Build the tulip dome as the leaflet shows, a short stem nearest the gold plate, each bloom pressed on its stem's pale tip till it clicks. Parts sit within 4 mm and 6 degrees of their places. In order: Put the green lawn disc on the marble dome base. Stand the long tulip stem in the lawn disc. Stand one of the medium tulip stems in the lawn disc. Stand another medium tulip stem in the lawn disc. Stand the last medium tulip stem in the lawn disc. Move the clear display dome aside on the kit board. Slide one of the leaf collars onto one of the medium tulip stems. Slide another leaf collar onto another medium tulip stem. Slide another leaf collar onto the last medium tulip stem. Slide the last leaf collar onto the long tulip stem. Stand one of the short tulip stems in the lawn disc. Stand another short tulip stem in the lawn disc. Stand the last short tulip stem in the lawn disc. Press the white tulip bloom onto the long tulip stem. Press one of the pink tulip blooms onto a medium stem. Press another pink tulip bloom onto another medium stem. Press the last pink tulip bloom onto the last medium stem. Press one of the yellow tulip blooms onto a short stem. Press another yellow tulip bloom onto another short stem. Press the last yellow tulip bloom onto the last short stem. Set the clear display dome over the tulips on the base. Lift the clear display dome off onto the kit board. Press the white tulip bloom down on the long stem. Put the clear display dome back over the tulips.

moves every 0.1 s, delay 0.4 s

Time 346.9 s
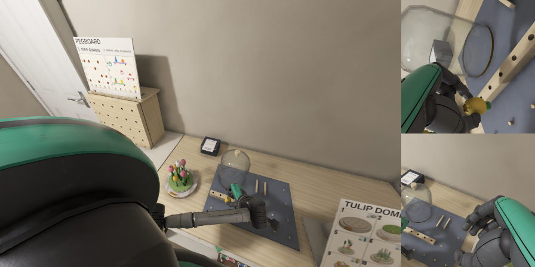C539 R599560281460591512529500596030t515524625i521569626m504570625r488570622l472572609e612554175 L527656327452587514471499404010t515470624i516435625m507456563r490458556l478458551e457610283 E542538

L454488535500488501500e492500495
L455488534500487501500e493499500
L456487534500487500500e494498505
L458487533501488500500e500499502
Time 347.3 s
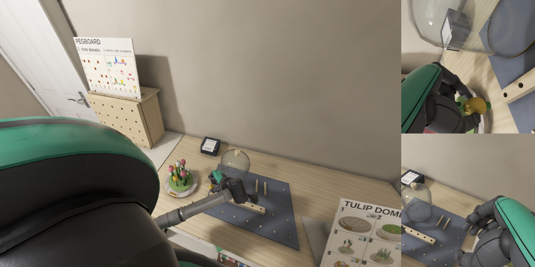C539 R599560281460591512529500596030t515524625i521569626m504570625r488570622l472572609e611554175 L509651341451587505488500401010t515470624i516435625m507456563r490458556l478458551e451610278 E542538

L466490527501491500500e502501501
L476494518500493501500
L488496510
L495498503
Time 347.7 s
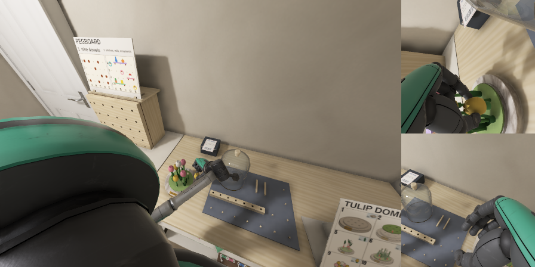C539 R599560281460591512529500596030t515524625i521569626m504570625r488570622l472572609e611554175 L491646355450587497506499400010t515470624i516435625m507456563r490458556l478458551e449610279 E542538

hold
L500500499501500500500
L501500500
hold
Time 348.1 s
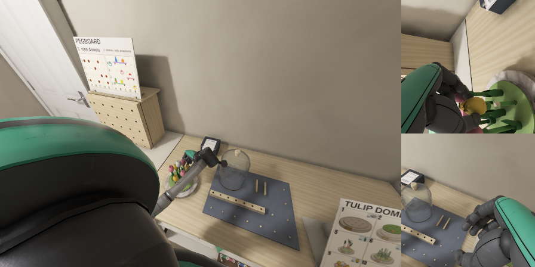C539 R599560281460591512529500596030t515524625i521569626m504570625r488570622l472572609e612554175 L482644361450586492514499401010t515470624i516435625m507456563r490458556l478458551e449610280 E542538

hold
hold
hold
L500502500
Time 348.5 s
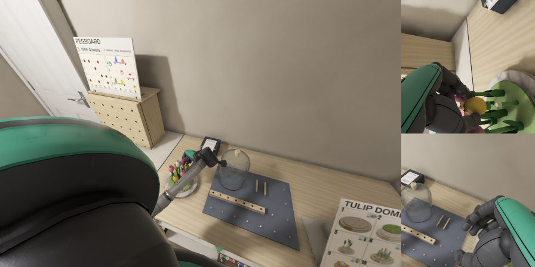C539 R599560281460591512529500596030t515524625i521569626m504570625r488570622l472572609e612554175 L482644361450586493514500401010t515470624i516435625m507456563r490458556l478458551e449610280 E542538

L499504500
L499505500
L499505500
L500505500
L500506500
L500505500
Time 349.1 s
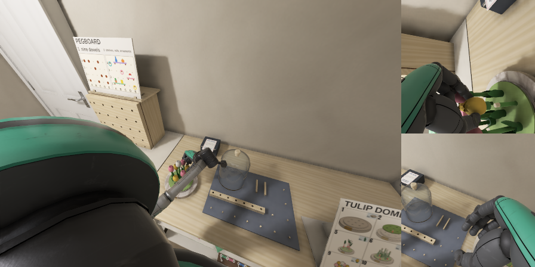C539 R599560281460591512529500596030t515524625i521569626m504570625r488570622l472572609e612554175 L482645361450586493514500401010t515470624i516435625m507456563r490458556l478458551e449610279 E542538

L499505500
L500505500
L500506500
L500505500
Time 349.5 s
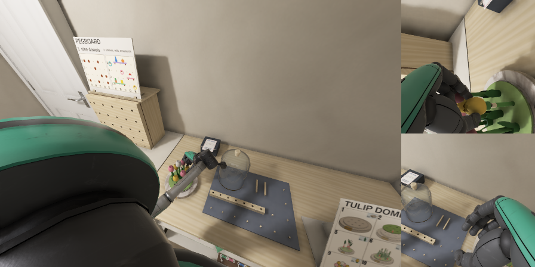C539 R599560281460591512529500596030t515524625i521569626m504570625r488570622l472572609e612554175 L482648361450586493514500401010t515470624i516435625m507456563r490458556l478458551e449610279 E542538

L499504500
hold
L500501500t502489497i501511497r500499499
hold
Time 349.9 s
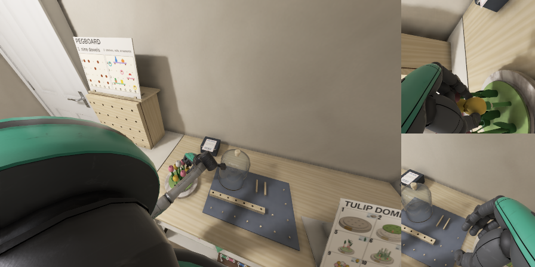C539 R599560281460591512529500596030t515524625i521569626m504570625r488570622l472572609e612554175 L482650361450586493514500401010t515470624i516435625m507456563r490458556l478458551e449610279 E542538

hold
hold
L500503500t502486496i502514496r500500501
L500507499t503476491i504523491m500500501l500501501
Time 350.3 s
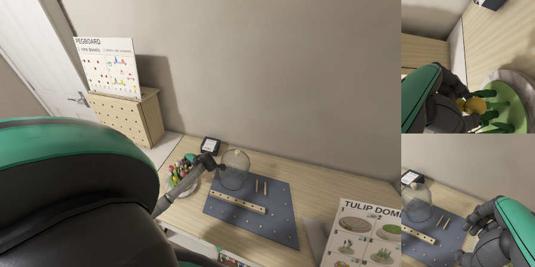C539 R599560281460591512529500596030t515524625i521569626m504570625r488570622l472572609e612554175 L482650361450587493514500401010t516470624i515435625m507456563r490457556l478458551e449610279 E542538

L500510498t504469487i505530487
L500512498i506530487m500499500
L500515498i505531486
L499517498t505470487r499500499l500499499
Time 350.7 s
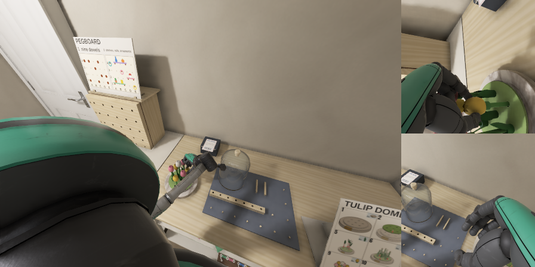C539 R599560281460591512529500596030t515524625i521569626m504570625r488570622l472572609e611554175 L482651361450587494514501401009t515470624i515435625m507456563r490457556l478458551e449610279 E542538

L498516498
hold
hold
L497508498t508474490i504528488m500500499r500499500
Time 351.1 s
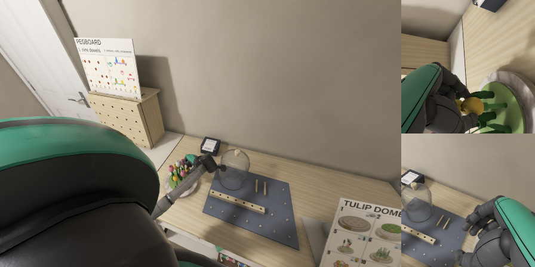C538 R599560281460591512529500596030t515524625i521569626m504570625r488570622l472572609e611554176 L482652362450587495514502401008t511468623i515435625m507455563r490457557l478459552e450610280 E542538

L497502499t508479493i503524492
L497502499t507482495i501520494
L498503499t505484496i499517495
Lt505486496i502515495
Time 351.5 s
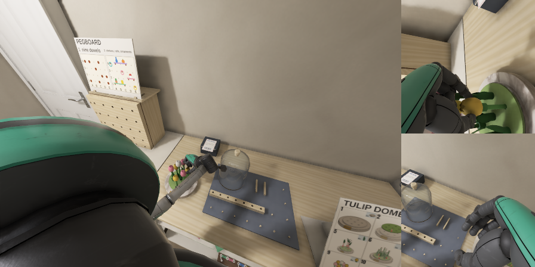C539 R599560281460591512529500596030t515524625i521569626m504570625r488570622l472572609e611554176 L482652362450587495514503401008t509468623i517435625m507455563r489457556l478458551e450610280 E542538

Lt504486496i502513496
Lt503487497i502512497
Lt503488497
Lt502489497i502511497
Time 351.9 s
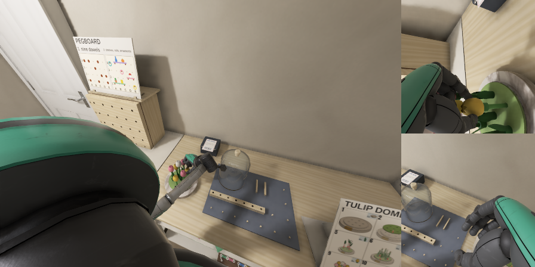C539 R599560281460591512529500596030t515524625i521569626m504570625r488570622l472572609e612554175 L482651361450587494514501401010t511470624i515436625m507455562r490457556l478458551e450610279 E542538

Lt501494499i501506499
L499502499499500500500t501500500i500501500
L499501499t500501500i500499500
Lt501501500i500498500
Lt501502500i500498500
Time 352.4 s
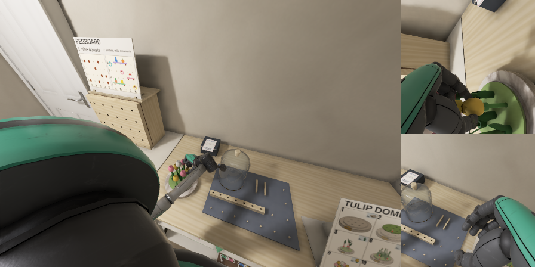C539 R599560281460591512529500596030t515524625i521569626m504570625r488570622l472572609e612554175 L482652361450587494514501401010t511470624i515435625m507455562r490457556l478458551e450610279 E542538

Lt501503500i500498500
Lt502506500i500495500m500501504r500502503l501502502
Lt502505500i500496500m500502507r500501503l500501502
L503496501t503503500i500498500m499501508r500502507l500501504
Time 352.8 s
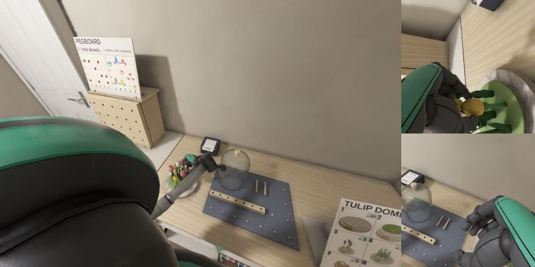C539 R599560281460591512529500596030t515524625i521569626m504570625r488570622l472572609e612554175 L482652361450586493514500401013t511472624i515433626m507455562r490457556l478458551e450610279 E542538

L507489501m499501507r500501504l501501503
L510481502m499500505l501502505
L509475501m500500502r500500502l501501504
L505475501m500500502l501501504
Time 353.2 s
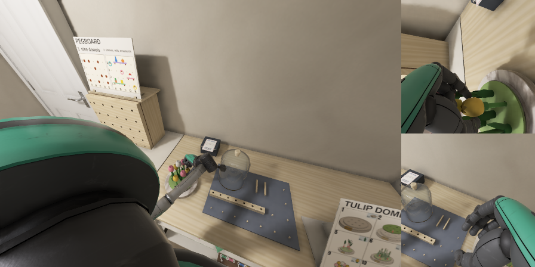C539 R599560281460591512529500596030t515524625i521569626m504570625r488570622l472572609e612554175 L482652361450586493514500401020t513478624i515429626m507456567r490458558l478459553e450610279 E542538

L502477500r500500502
L500485500r500500502
Lm500499501
hold
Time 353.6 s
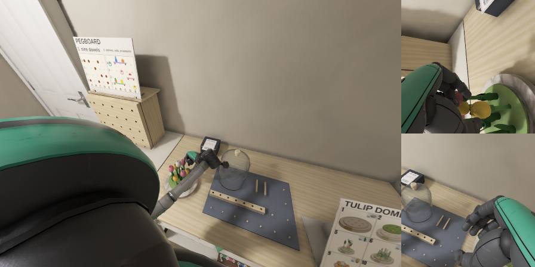C539 R599560281460591512529500596030t515524625i521569626m504570625r488570622l472572609e611554175 L485644361450587493514500401020t515478624i515429626m506457573r490459563l478461558e452610281 E542538

Lr500501501
hold
L501498500500500499500t500503500i500497500
L508495501500499496500
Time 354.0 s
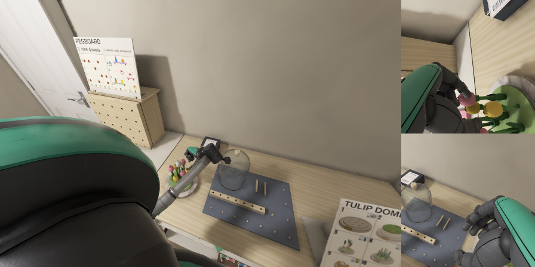C539 R599560281460591512529500596030t515524625i521569626m504570625r488570622l472572609e612554175 L485639361450587493514500401020t515478624i515429626m506457574r490459565l479461560e453610282 E542538

L516490501501498491500i500497500
L526485501502497486500
L533481501503497483500
L537478502503496481500
L537478502504496480500
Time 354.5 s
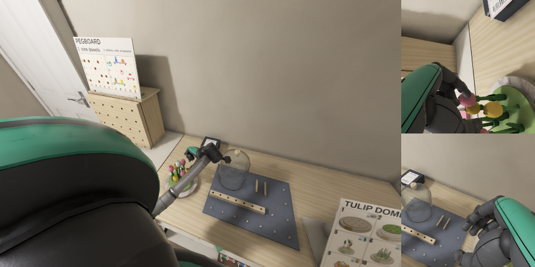C539 R599560281460591512529500596030t515524625i521569626m504570625r488570622l472572609e612554175 L487638362453588493515500401024t514480624i515426626m506456574r490460566l479461560e455610282 E542538

L537479502504496480500
L536479502504496480500
L537479502504497480500
L536479501505496480500e515498498
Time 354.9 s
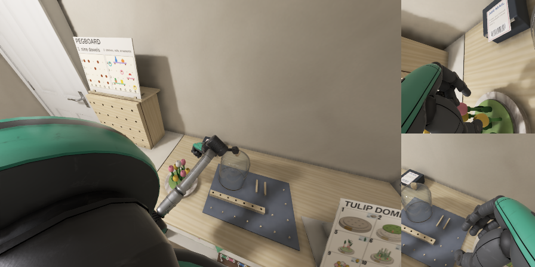C539 R599560281460591512529500596030t515524625i521569626m504570625r488570622l472572609e611554175 L501631363476597495519499402025t514481624i515425626m506456574r490460566l479461560e463610282 E542538

L537480501505496481500e507498504
L536480501505496481500e506498504
L536481502505497481500e506498503
L534482501505497482500e503498504
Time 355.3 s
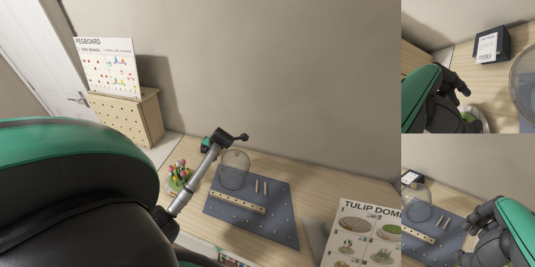C539 R599560281460591512529500596030t515524625i521569626m504570625r488570622l472572609e612554175 L517622364503600500524499403025t514481624i515425626m506456574r490460566l479461560e472609280 E542538

L527485501504497485500e502499504
L519490501503498489500
L510496500
L503498500
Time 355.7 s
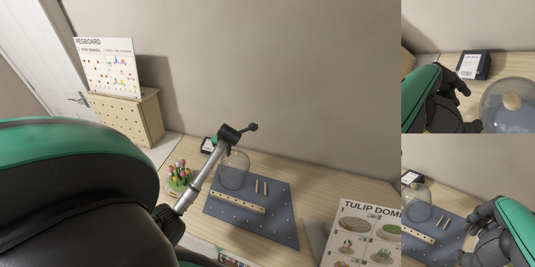C539 R599560281460591512529500596030t515524625i521569626m504570625r488570622l472572609e612554175 L533614365529595508529499404025t514481624i515425626m506456574r490460566l479461560e474608282 E542538

hold
hold
hold
hold
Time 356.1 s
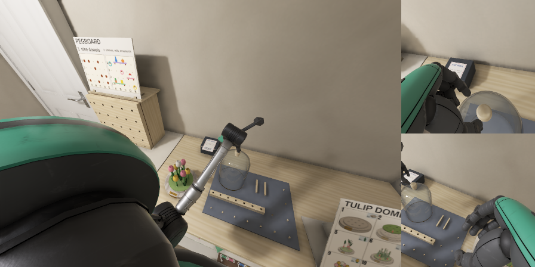C539 R599560281460591512529500596030t515524625i521569626m504570625r488570622l472572609e611554175 L540611365540591512531499405025t514481624i515425626m506456574r490460566l479461560e475608283 E542538

L502507500501500500500
L505514500
L507519500501500500500
L508519501501500500500
L507518501
L505514501
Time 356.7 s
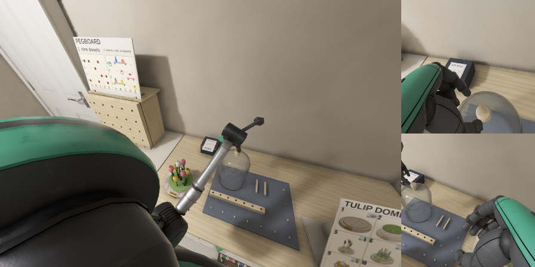C539 R599560281460591512529500596030t515524625i521569626m504570625r488570622l472572609e611554175 L540612365540591513531499405025t514481624i515425626m506456574r490460566l479461560e474609282 E542538

L503507501
hold
hold
Lt501497500i500504500
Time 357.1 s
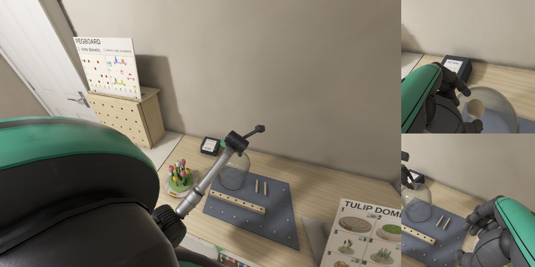C539 R599560281460591512529500596030t515524625i521569626m504570625r488570622l472572609e611554175 L543619366540591513531500405025t514481624i515425626m506456574r490460566l479461560e474609281 E542538

Lt501495500i500506500
hold
Lt500496500i500506500
Lt500496500i500506500
Li500506500
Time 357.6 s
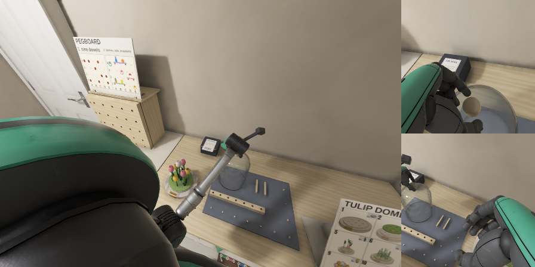C539 R599560281460591512529500596030t515524625i521569626m504570625r488570622l472572609e611554175 L544621366540591513531500405023t515479624i515427626m506456574r490460566l479461560e474609281 E542538

Lt500496500
Lt499500500
Lt501489497i502514496m500500498r500500499l500499499
Lt502478493i504525491m500500497r500500497l500500498
